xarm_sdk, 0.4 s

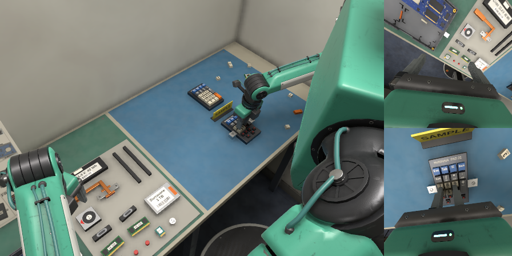R 295 -348 45, 8 -3 -100, -41 -91 0, 24. L 560 310 257, 0 0 -100, 0 -100 0, 110. Base. Camera 214 487 943, 21 -62 -76, -92 -39 6
right.set_servo_cartesian([294.7, -347.8, 44.8, -179.8, -4.8, -24.1])
right.set_gripper_position(184)
left.set_servo_cartesian([559.7, 309.5, 256.9, 179.9, 0.1, 0.0])
left.set_gripper_position(850)
base.move(0.0, 0.0, 0.0)

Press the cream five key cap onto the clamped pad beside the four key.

right.set_servo_cartesian([294.7, -347.5, 47.1, -179.9, -4.8, -24.1])
right.set_gripper_position(174)
left.set_servo_cartesian([559.9, 309.6, 256.6, 180.0, 0.2, 0.0])
